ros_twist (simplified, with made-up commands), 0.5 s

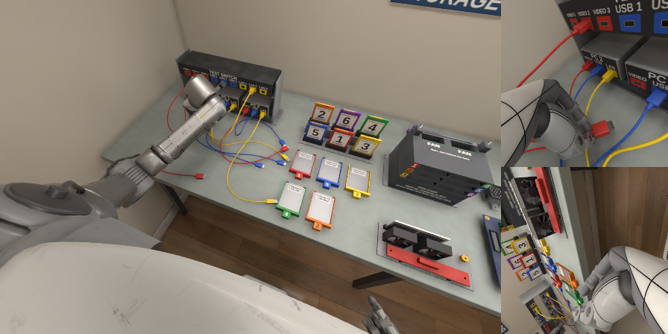R 230 -224 89, 62 71 31, 49 -4 -87, 9, tips 16 33 135, 16 68 135, 7 47 80, -11 44 71. L 658 456 45, 14 -10 -98, -33 -94 5, 0, tips 17 -42 133, 20 -60 135, 7 -49 67, -11 -47 60. Base. Head 22 55. Camera 119 28 637, 53 22 -82, 38 -93 0

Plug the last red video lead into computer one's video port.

right_twist: {linear: {x: 0.000, y: 0.000, z: 0.000}, angular: {x: 0.00, y: 0.00, z: 0.00}}
right_gripper: {position: 0.009}
right_thumb: {thumb_x: 0.000, thumb_y: 0.000, thumb_z: 0.000}
right_index: {index_x: 0.000, index_y: 0.000, index_z: 0.000}
right_middle: {middle_x: 0.000, middle_y: 0.000, middle_z: 0.000}
right_ring: {ring_x: 0.000, ring_y: 0.000, ring_z: 0.000}
left_twist: {linear: {x: 0.067, y: -0.014, z: 0.008}, angular: {x: -0.07, y: 0.03, z: 0.61}}
left_gripper: {position: 0.000}
left_thumb: {thumb_x: 0.000, thumb_y: 0.000, thumb_z: 0.000}
left_index: {index_x: 0.000, index_y: 0.000, index_z: 0.000}
left_middle: {middle_x: 0.000, middle_y: 0.000, middle_z: 0.000}
left_ring: {ring_x: 0.000, ring_y: 0.000, ring_z: 0.000}
cmd_vel: {linear: {x: 0.000, y: 0.000}, angular: {z: 0.000}}
head: {pan: 0.00, tilt: 0.00}
